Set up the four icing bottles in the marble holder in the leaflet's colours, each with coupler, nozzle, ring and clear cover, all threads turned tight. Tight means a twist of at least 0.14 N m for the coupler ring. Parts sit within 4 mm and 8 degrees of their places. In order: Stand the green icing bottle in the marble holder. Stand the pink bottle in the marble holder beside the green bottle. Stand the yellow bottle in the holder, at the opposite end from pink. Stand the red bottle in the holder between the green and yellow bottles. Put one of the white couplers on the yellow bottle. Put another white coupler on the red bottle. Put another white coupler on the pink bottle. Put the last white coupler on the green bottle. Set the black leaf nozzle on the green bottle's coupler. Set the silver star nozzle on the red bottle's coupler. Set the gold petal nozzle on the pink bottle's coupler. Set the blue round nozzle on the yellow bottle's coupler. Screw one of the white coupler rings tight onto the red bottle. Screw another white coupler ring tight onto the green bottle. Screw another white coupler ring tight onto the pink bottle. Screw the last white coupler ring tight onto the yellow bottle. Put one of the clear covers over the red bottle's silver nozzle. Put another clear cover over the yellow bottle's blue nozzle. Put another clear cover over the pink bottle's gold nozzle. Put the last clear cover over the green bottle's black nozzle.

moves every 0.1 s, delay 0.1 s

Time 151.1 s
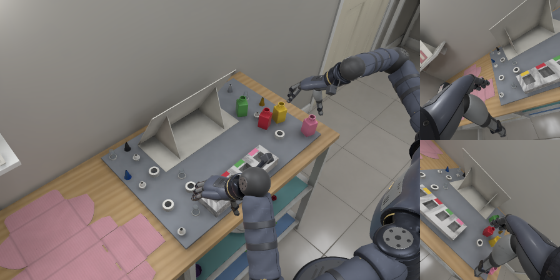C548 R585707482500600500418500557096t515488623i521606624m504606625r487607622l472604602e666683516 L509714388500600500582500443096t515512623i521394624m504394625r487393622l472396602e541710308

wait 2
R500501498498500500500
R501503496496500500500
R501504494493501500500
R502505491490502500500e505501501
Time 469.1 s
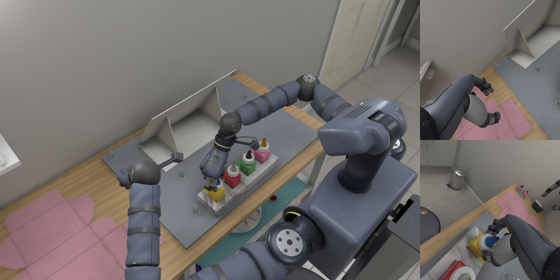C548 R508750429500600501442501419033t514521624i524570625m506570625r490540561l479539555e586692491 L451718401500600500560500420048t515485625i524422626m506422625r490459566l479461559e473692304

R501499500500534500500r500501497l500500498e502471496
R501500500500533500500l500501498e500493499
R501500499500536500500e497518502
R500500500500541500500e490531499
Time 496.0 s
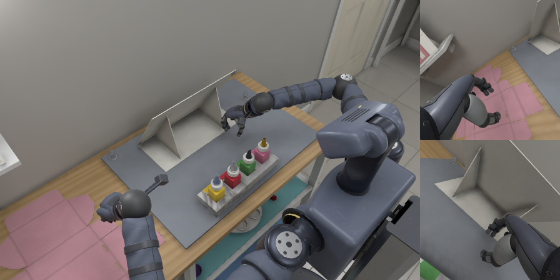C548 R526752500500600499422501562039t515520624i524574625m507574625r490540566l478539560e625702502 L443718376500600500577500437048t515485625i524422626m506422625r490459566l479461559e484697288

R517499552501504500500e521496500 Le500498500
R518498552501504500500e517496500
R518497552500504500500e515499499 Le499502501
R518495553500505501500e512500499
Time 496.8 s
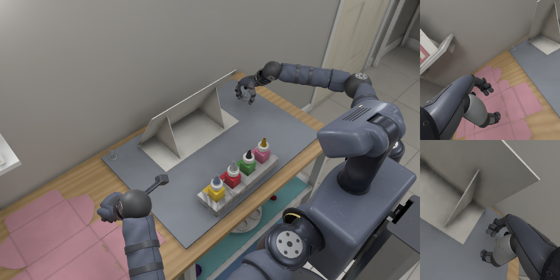C548 R542750547500600499430501572039t515520624i524574625m507574625r490540566l478539560e634700502 L443718376500600500577500437048t515485625i524422626m506422625r490459566l479461559e484697288

R514502553501504500500
R513506552501505500500
R506514544501508500500
R499520534501511500500
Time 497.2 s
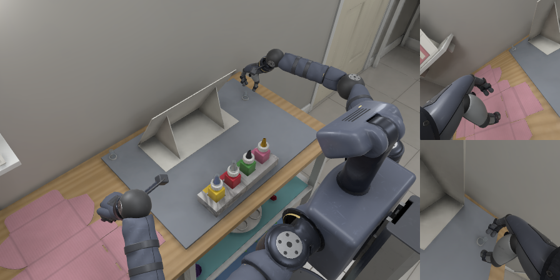C548 R546752567500600499435501576039t515520624i524574625m507574625r490540566l478539560e629702502 L443718376500600500577500437048t515485625i524422626m506422625r490459566l479461559e484697288

R493520518501510500500
R492515505501508500500
R495507499
hold
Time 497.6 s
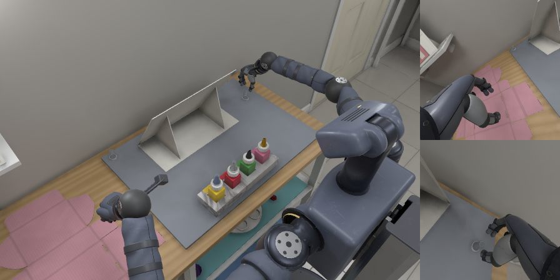C548 R544760574500600500446500584039t515520624i524574625m507574625r490540566l478539560e619705502 L442718376500600500577500437048t515485625i524422626m506422625r490459566l479461559e484697288

hold
hold
R500504500
R500509500t500505500i500498500m500498500r500500499
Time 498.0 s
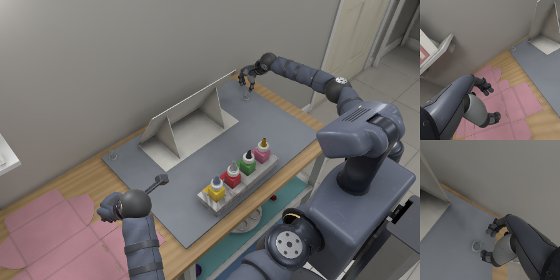C548 R544760574500600500446500584039t515520624i524574625m507574625r490540566l478539560e619706502 L442718376500600500577500437048t515485625i524422626m506422625r490459566l479461559e484697288

R500516500t500502500r501500500
R500520500t500506499i500497499m500497499r500500499l501500499e495506500
R500521500t500499500i500499500m500499500r500500501l501500500
R500519500
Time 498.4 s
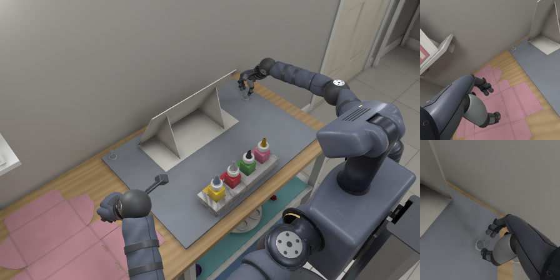C548 R544767574500600500446500584031t515524624i523571625m506571625r490540566l479539559e618708501 L443718376500600500577500437048t515485625i524422626m506422625r490459566l479461559e484697288

R500514500
R500509499
R500505499
hold
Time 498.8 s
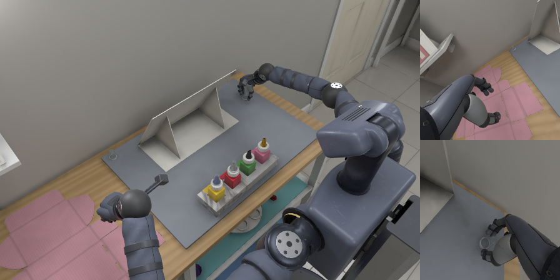C548 R544773573500600500446500584034t515522624i524571625m507571625r490540567l479539560e617711501 L442718376500600500577500437048t515485625i524422626m506422625r490459566l479461559e484697288

Rr500500499
hold
Rt500504500i500496500m500496500
hold
Rt500504500i500496500m500495500
Rt500504500i500496500m500495500
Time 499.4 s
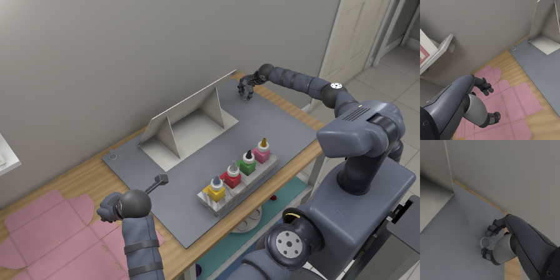C548 R544773573500600500446500584026t515526624i524567625m506567625r490540566l479539560e617711501 L443718376500600500577500437048t515485625i524422626m506422625r490459566l479461559e484697288

Ri500496500m500495500
Rt500504500i500495500m500495500
Rt500499500i500495500m500501500
Rt500501500i500499500m500499500
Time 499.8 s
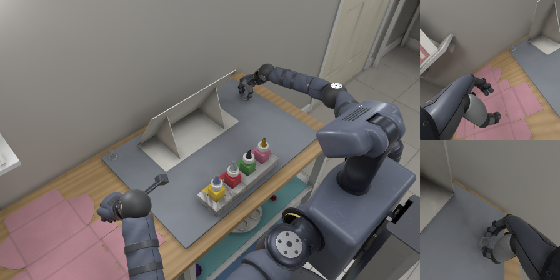C548 R544773573500600500446500584020t515527625i524563626m507563626r490540566l479539560e617711501 L443718376500600500577500437048t515485625i524422626m506422625r490459566l479461559e484697288

Rt500508498i500498499m500496498l500500499
Rt501514496i499496498m499493497r500500497l500500497
Rt501511497m499495498
R500495500t501511497m500495498r500500497l501500497
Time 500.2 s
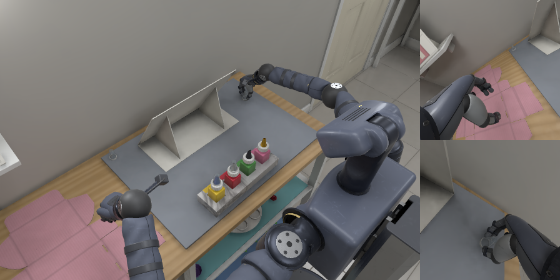C548 R544773573500600500446500584018t515529624i524563625m506562625r490540564l479539558e617711501 L443718376500600500577500437048t515485625i524422626m506422625r490459566l479461559e484697288

R500490500i499495498r500500497
R500488500t501511497m500494498r500500497l501501498
R500490500t501512497i499494499r500500497l500500498
R500494500r500500497l500500498
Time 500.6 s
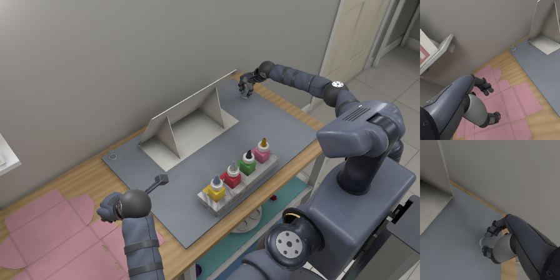C548 R544769573500600500446500584018t515529624i523563625m506562625r490540560l479540554e617709501 L443718376500600500577500437048t515485625i524422626m506422625r490459566l479461559e484697288

Rl500500498
Ri499494498r500501498l500501498
Rt501513497
Rt501513496m500493497l500501499 B500500499
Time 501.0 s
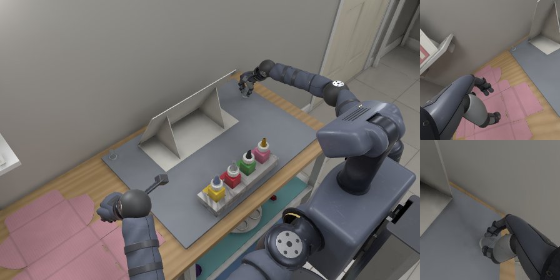C548 R544768574500600500446500584018t515529624i523562625m506562625r491540558l479540552e617709501 L442718376500600500577500437048t515485625i524422626m506422625r490459566l479461559e484697288

Rt501514496i499493498r499501499l500501499 B500500491
B500500477
R502500501499501500500r500501499l500501499 B500500461
R503500502t501514496r500502499 L502499503 B500500448
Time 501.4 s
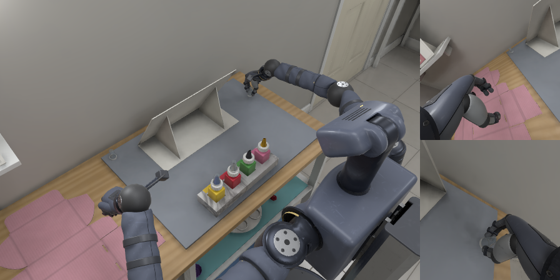C548 R557768576500600500452500588017t515530624i523562625m507562625r490541556l478541551e626709500 L443718386500600500573500432048t515485625i524422626m506422625r490459566l479461559e479697295

R503500501t501515496 B500500438
R502500500m499492497 B500500433
L500500500 B500500432
B500500435
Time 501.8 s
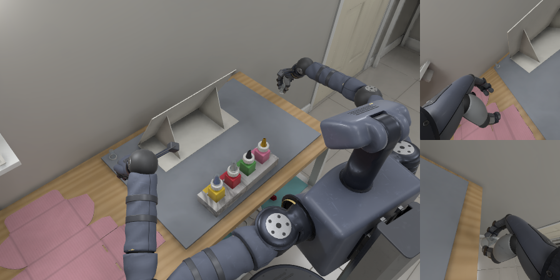C548 R599768581500600499470501595017t515530624i523563625m506562625r490543556l478542550e651709492 L450718417500600500558500419048t515485625i524422626m506422625r490459566l479461559e467696321

B500500442
B500500454
R499500500 B500500468
L499500498 B500500483
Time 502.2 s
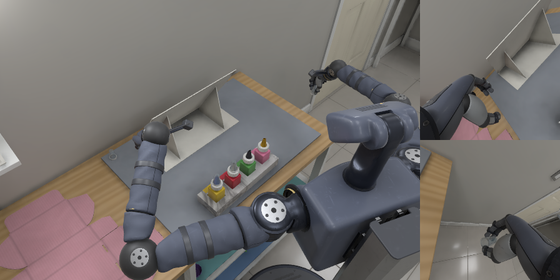C548 R629768579500600499484501599017t515530624i523563625m506562625r490543556l478542550e666709484 L458718437500600500547500412048t515485625i524422626m506422625r490459566l479461559e462696338

R497499499
R497499500 L498500498
hold
R500500500
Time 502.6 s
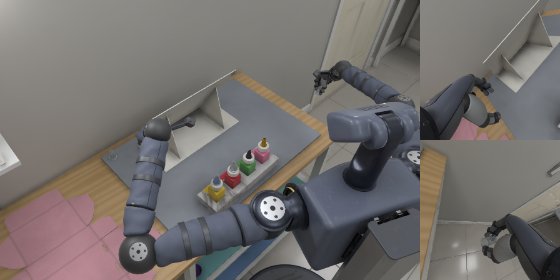C548 R632768578500600499485501599017t515530624i523563625m506562625r490543556l478542550e669709482 L459718439500600500545500411048t515485625i524422626m506422625r490459566l479461559e461697341

hold
hold
hold
R496498495
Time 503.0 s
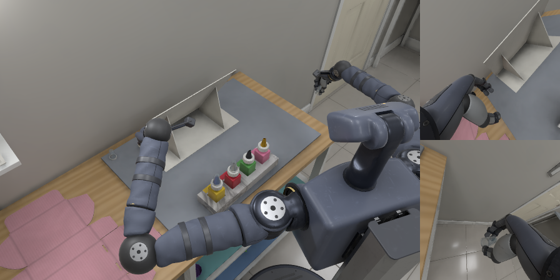C548 R631768578500600499485501599017t515530624i523563625m506562625r490543556l478542550e669709482 L459718439500600500545500411048t515485625i524422626m506422625r490459566l479461559e461697341

R492495489
R485491480
R479487472
R474484465
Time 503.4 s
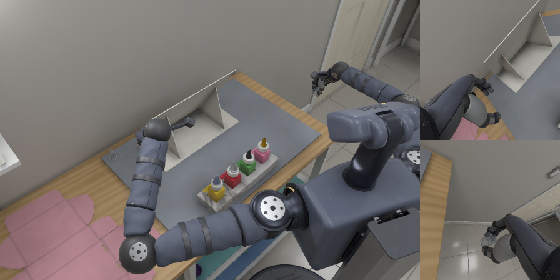C548 R625764570500600500485500599017t515530624i523563625m506562625r490543556l478542550e675707480 L459718439500600500545500411048t515485625i524422626m506422625r490459566l479461559e461697341

R470483462
R469482461t500515495i499492497m500493497e509490497
R469482460499499500500e506489498
R470483460e503491499
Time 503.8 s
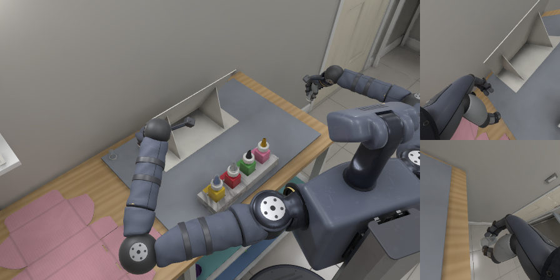C548 R614758555500600500485500599017t515530624i523562625m506562625r490543556l478542550e680704479 L459718439500600500545500411048t515485625i524422626m506422625r490459566l479461559e461696341

R469482460e499491501
R469482460
R468482460
R469482461500499500500
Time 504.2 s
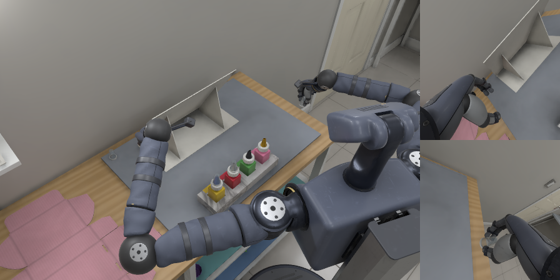C548 R599749535500600500485500599017t514530624i523562625m506562625r490543556l478542550e679700479 L459718439500600500545500411048t515485625i524422626m506422625r490459566l479461559e461697341

R469482461
R469483460
R469483460e477489508
R469482461e474488508
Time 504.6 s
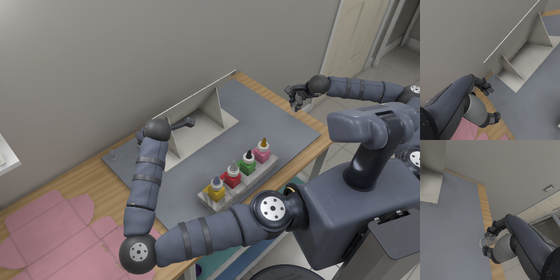C548 R588742519500600501484499599017t514530624i523562625m506562625r490543556l478542550e673698481 L459718439500600500545500411048t515485625i524422626m506422625r490459566l479461559e461697341

R469482461e471489508
R469482461499499500500e469488507 Le500501500
R470483460e466486505
R470483460
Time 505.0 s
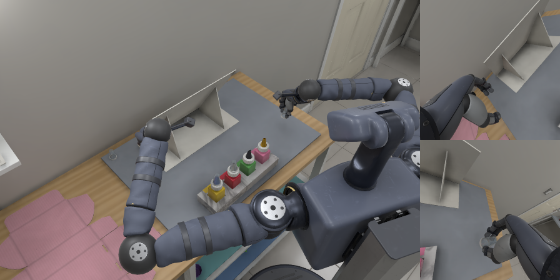C548 R573734499500600500483500599017t514530624i523562625m506562625r490543556l478542550e658691485 L459718439500600500545500411048t515485625i524422626m506422625r490459566l479461559e461697341

R469482461
R469484461
R470489460e459475496
R472499464500499500500e463468492
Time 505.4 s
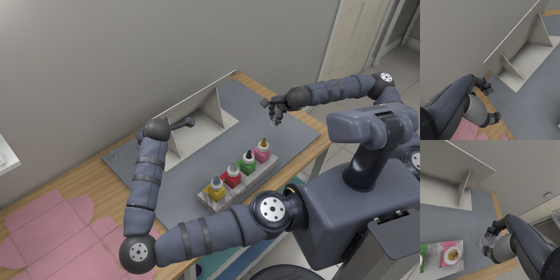C548 R559727482500600500483500599017t514530624i523562625m506562625r490543556l478542550e640684485 L459718439500600500545500411048t515485625i524422626m506422625r490459566l479461559e461697341

R477508470e469479492
R487513482
R496512494
R500508500
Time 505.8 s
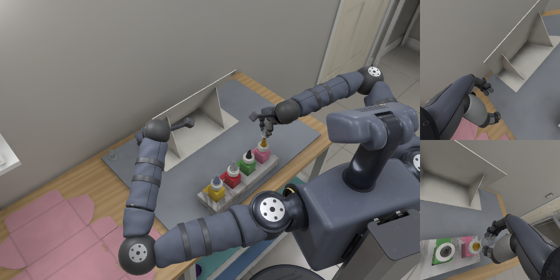C548 R553731473500600500483500598017t514530624i523562625m506562625r490543556l478542550e631679482 L458718438500600500545500411048t515485625i524422626m506422625r490459566l479461559e461697341

hold
hold
Rt502515496
R500501500
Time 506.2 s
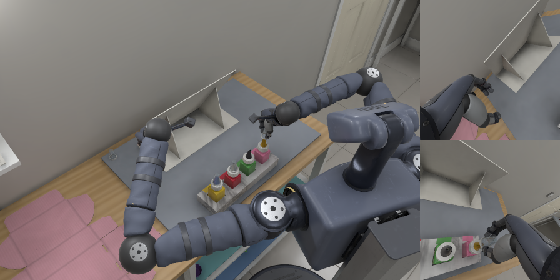C548 R553732473500600500482500598017t514530624i523562625m506562625r490543556l478542550e631680483 L459718439500600500545500411048t515485625i524422626m506422625r490459566l479461559e461697341

R500505500501500499500
R500510500502500498500
R500514499
R500516500501500499500
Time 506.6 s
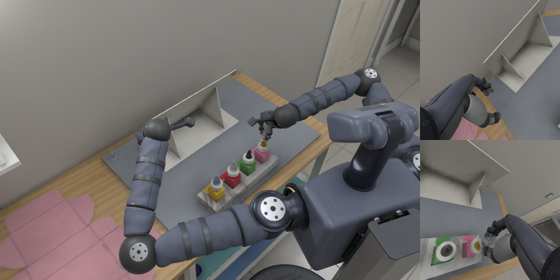C548 R553736473502600502482498598017t515530624i523562625m506562625r490543556l478542550e629682483 L459718439500600500545500411048t515485625i524422626m506422625r490459566l479461559e461697341

R500516500
R500515500
R500513500
R500509500
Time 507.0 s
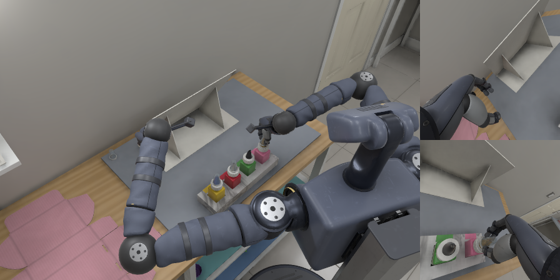C548 R552743473502600502482498598017t515530624i523562625m506562625r490543556l478542550e628685483 L459718439500600500545500411048t515485625i524422626m506422625r490459566l479461559e461697341

R500505500
hold
hold
Rt501508498i499496499m500496499 L495503502500499500500t500498500i500501500m500501500
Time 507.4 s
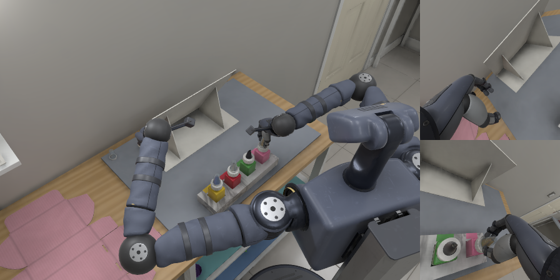C548 R552744473502600502482498598017t515530624i523562625m506562625r490543556l478542550e628686483 L459718439500600500545500411048t515485625i524422626m506422625r490459566l479461559e461697341

Rt499500500i500499500m500499500 L487508505500498500500t500491499i500505499m500504499r500500499l500500499
Rt500499500i500501500m500501500 L477514509500497500500t500497500i500504500m500504500r500501500l500500501
R501500500t500498500i500503500m500503500 L467520512500496500500t500493499i500504500m500504499l500499500
R501494500t500497500i500504500m500504500 L460524514500494500500t501484497i499508499m500508498r500500498l500499498
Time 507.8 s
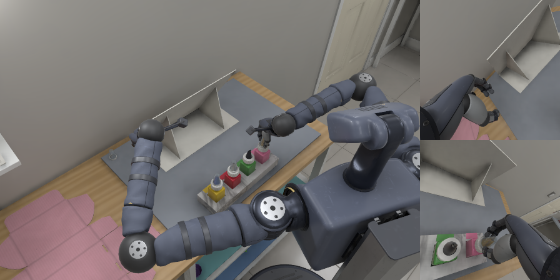C548 R553744473502600502482498598022t514527624i524564625m506564625r490543556l478542550e628686483 L449723442500600500549500413038t515479624i524427625m506426625r490460566l479461560e461697343

R500486500t500492500i500508500m500509500r500499502l500499501e502489499 L457526516500494500500t500496500i500502500m500502500r499500500l501500500
R501473500500499500500i500508500m500509500r500497503l501498505e504482498 L456526518500494501500t499506501i500498500m500498501r500500501l500501501
R506463502r500498506l500499504e511479498 L456527519501494501500
R520467508500497500500i500503500r500499504l501498504 L457526520501494501500
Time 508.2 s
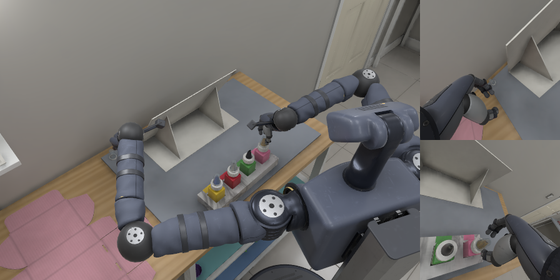C548 R554733474502600503482498598038t514520624i524573625m506574625r490540560l478540554e630679483 L430735450501600500557499418035t515477624i523428625m506427625r490460566l479461559e458696351

R534477515500496500500l500499504 L458525523500494501500
R542485519499497501500r500500502l501499504 L461524529500493501500
R545491520499497500500t501500500r500500502l500500503 L464523534501490501500
R545494519499497500500r500500502e556502495 L471520540501486501500
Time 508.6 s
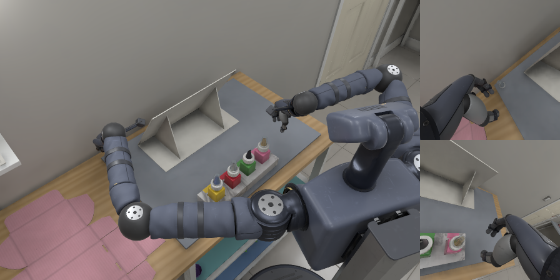C548 R570725481501600502476498597040t515519624i524574625m506575625r490540563l479539559e652678484 L412746461501600500566499425037t514479624i523427625m506427625r490460566l478461560e457698368

R544495519499497500500r500500502e557503491 L477519544500483501500
R545495519500497500500r500500502e556506487 L483520541500484501500
R546496519500497500500e554508483 L489523534501487501500
R545495519499497500500r500500501e553508479 L494520521501493501500
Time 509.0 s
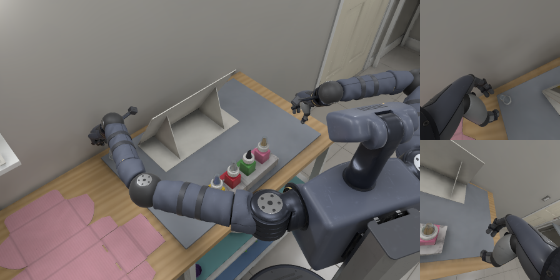C548 R590723490501600502472499596040t515519624i524574625m506575625r490540565l478539559e677680478 L404755478501600500581499441037t514479624i523427625m506427625r490460566l478461560e461701392

R544494518499497500500 L497515508
R544494517500496500500 L498508501
R545495518500496500500
R545496519500497500500
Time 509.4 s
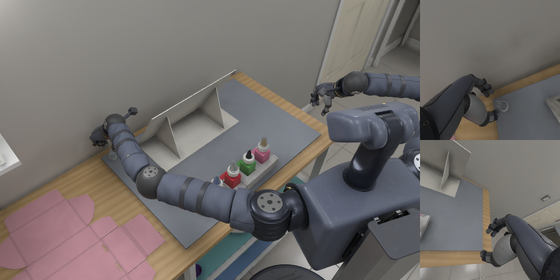C548 R607721497500600501467499594040t515519624i524574625m506575625r490540566l478539559e693684470 L403760480501600500582500442037t514479624i523427625m506427625r490460566l478461560e462703396

R545496519500497500500
R544495520500497500500
R544495519499497500500
R542495518499497500500
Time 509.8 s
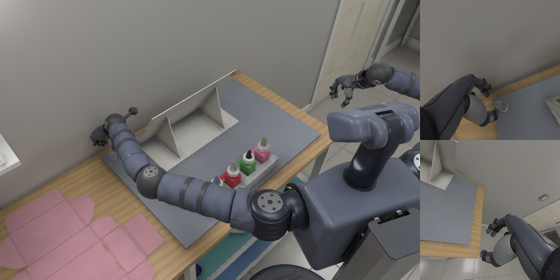C548 R629719507500600500462500592040t515519624i524574625m506575625r490540566l478539559e711690454 L403760480500600500582500442037t514479624i523427625m506427625r490460566l478461560e462703396

R539496516500497500500
R529497512
R518498508
R507499504
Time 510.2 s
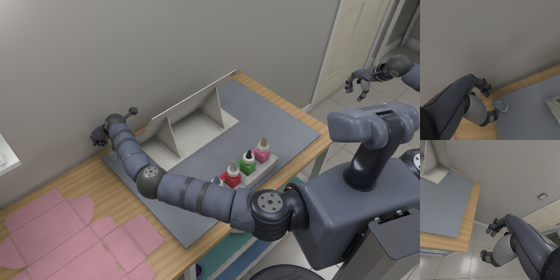C548 R641718512500600500459500591040t515519624i524574625m506575625r490540566l478539559e716692448 L403759480500600500582500442037t514479624i523427625m506427625r490460566l478461560e462703396

hold
hold
R500500499500499500500
hold
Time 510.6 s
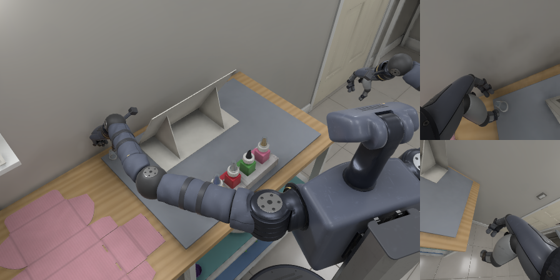C548 R642718513500600500459500591040t515519624i524574625m506575625r490540566l478539559e716693447 L403760480500600500582500442037t514479624i523427625m506427625r490460566l478461560e462703396

R501500500500500500500
hold
hold
L500504500t501497500m500501500
L500509500t501491499i500503500m500503500r500500499l500500499
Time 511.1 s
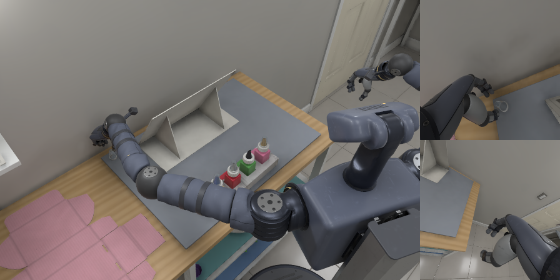C548 R642718513500600500459500591040t515519624i524574625m506575625r490540566l478539559e716693447 L403760480500600500582500442037t514479624i523427625m506427625r490460566l478461560e462703396

L501515500t501497500i500501500m500501500r499500500l501500500
L501520500t500502500
L500521499r500500501
L500519499
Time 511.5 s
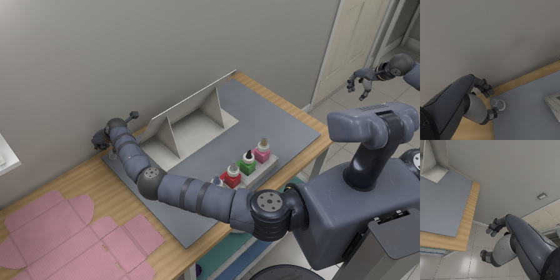C548 R642718513500600500459500591040t515519624i524574625m506575625r490540566l478539559e716693447 L403766480500600500582500442032t515475624i523429625m506428625r490460566l479461559e462705397

L500514500e502503504
L500510500
R500500500 L500504500
hold
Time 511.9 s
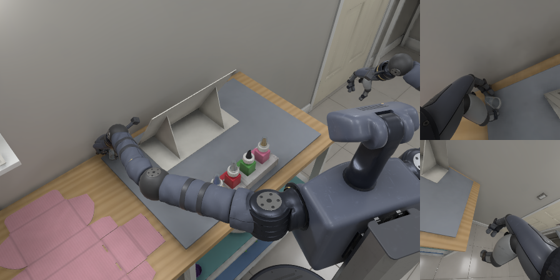C548 R642718513500600500459500591040t515519624i524574625m506575625r490540566l478539559e716692447 L403773480500600500582500443035t515478624i523428625m506428625r490460566l479461560e463708398

L500500500
hold
Lt500496500i500503500m500504500
Li500504500m500505500
Lt500496500i500504500m500505500
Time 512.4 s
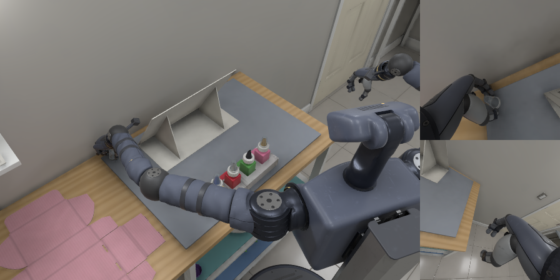C548 R642718513500600500459500591040t515519624i524574625m506575625r490540566l478539559e716692447 L403773480500600500582500442031t515476624i523430625m506430625r490460566l479461560e463708398

Lt500496500i500504500m500505500
Li500504500m500505500
Lt500497500i500504500m500505500
Lt500499500i500504500m500505500
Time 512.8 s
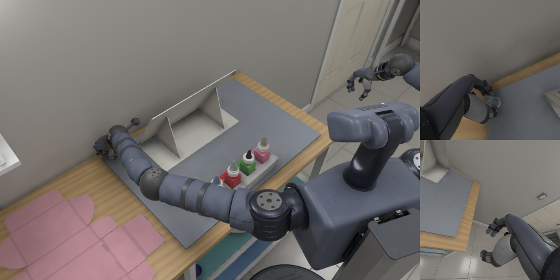C548 R642718513500600500459500591040t515519624i524574625m506575625r490540566l478539559e716692447 L403773480500600500582500442021t515472624i523435625m506437625r490460566l479461560e463708398

Li501500500m500501500
Lt500492498i500502499m500502498r500499499l500500499
Lt501485496i499505498m500505497r500500497l500500497
L500499500t501483495i499507498m500507497
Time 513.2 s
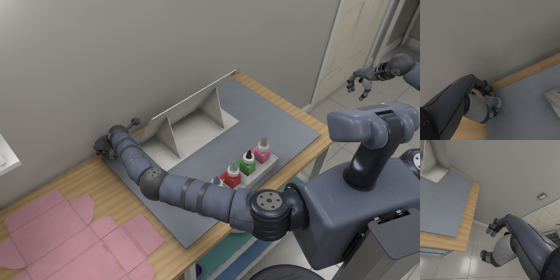C548 R642718513500600500459500591040t515519624i524574625m506575625r490540566l478539559e716692447 L403773480500600500582500442019t515471624i524436625m506438625r490460566l479461559e463708398

L500493500r500500497l501500497
L501485500i499508498m499509497r500500497l501499497
L503472498r500500497
L505460496500502500500r500500497l500500498
